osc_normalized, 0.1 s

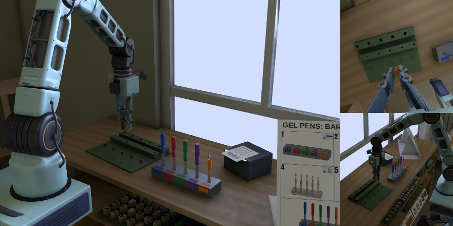R 478 95 129, 1 0 -100, -15 -99 0, 13. Camera -509 -759 644, 78 52 -34, 56 -83 -1

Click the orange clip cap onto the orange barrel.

[-0.021, -0.134, 0.070, -0.002, -0.004, 0.012, 1.00]
